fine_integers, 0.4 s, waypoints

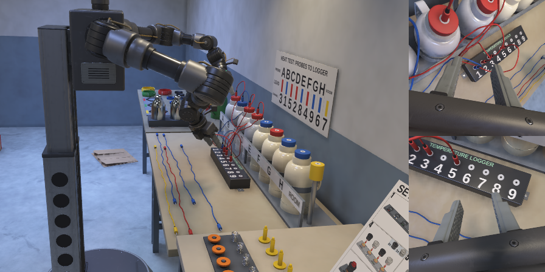R 490 -93 927, 57 26 -78, 51 -85 10, 42. L 645 280 1066, 24 -63 -74, -70 -64 32, 42. Base. Camera 118 -1598 1460, 20 93 -31, 98 -20 5
48986,-9295,92666,-27619,-8184,-10119,4190,64478,28029,106572,23590,-8757,6369,4238,0,0,0

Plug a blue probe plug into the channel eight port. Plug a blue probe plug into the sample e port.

47019,-20427,93024,-28629,-13276,-5981,4190,59289,28776,103235,21908,-12588,1124,4238,0,1,1
